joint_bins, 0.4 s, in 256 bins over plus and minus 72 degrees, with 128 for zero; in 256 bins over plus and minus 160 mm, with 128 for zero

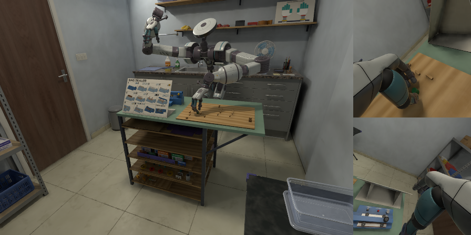R joints 128 48 -52 109 -102 112 -127, 650 -221 1370, -1 0 -100, 100 0 -1, 119, tips 21 -14 152, 30 130 154, 6 130 155. L joints 106 65 -91 112 50 -56 55, 738 301 867, 0 1 -100, -100 8 0, 26, tips 21 -34 153, 34 -81 154, 9 -81 154. Torso joints 422. Base. Camera 1874 995 1395, -71 -57 -41, -61 79 -4

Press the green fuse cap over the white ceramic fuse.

128 128 128 128 128 128 128 255 128 128 128 128 128 128 128 128 128 128 128 125 127 126 130 130 30 128 125 128 127 132 128 128 133 128 129 128 128 128
